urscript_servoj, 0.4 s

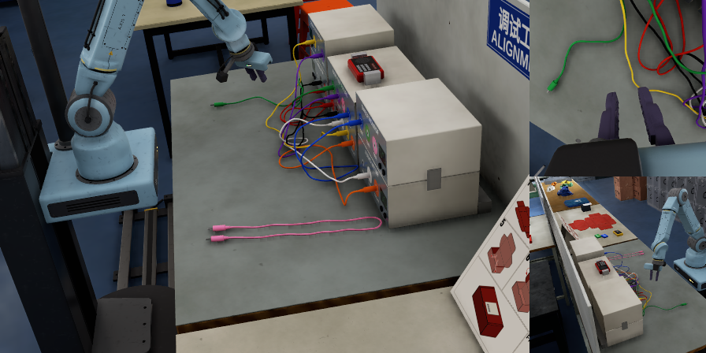R joints 2 24 26 123 -3 16 -31, 496 188 140, 28 29 -91, 72 -69 0, 24. Torso joints 486. Base. Camera 380 -1637 889, 5 86 -51, 99 -13 -11
servoj([0.0280, 0.4158, 0.4464, 2.1490, -0.0594, 0.2729, -0.5353])
rq_move(170)
set_torso([0.486])
set_base([0.000, 0.000, 0.0000])

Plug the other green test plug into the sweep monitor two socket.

servoj([0.2646, 0.5797, 0.8359, 2.1054, -0.2496, 0.4710, -1.0703])
